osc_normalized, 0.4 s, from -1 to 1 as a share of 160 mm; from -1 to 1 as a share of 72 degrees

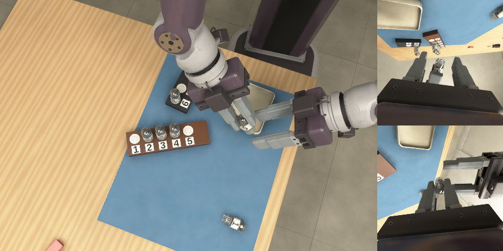R 482 -134 141, 27 60 -75, -34 79 51, 21. L 485 -93 121, 24 -77 -60, 96 7 29, 54. Camera 691 -184 756, -27 -7 -96, -24 97 -1

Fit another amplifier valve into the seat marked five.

[0.022, -0.186, -0.048, -0.243, -0.157, 0.348, 1.00, 0.007, -0.195, -0.095, 0.013, 0.073, 0.079, -0.21]
